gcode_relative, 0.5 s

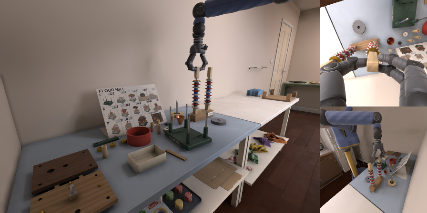R 156 -942 357, 0 0 -100, 98 17 0, 21, tips 0 -24 158, 15 19 160, -15 19 160. Base. Camera 608 9 376, -19 -95 -25, -98 20 -1

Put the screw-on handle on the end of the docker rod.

G91 G1 X-0.9 Y-3.0 Z-0.2 A0.3 B0.4 C-52.2 S5.6
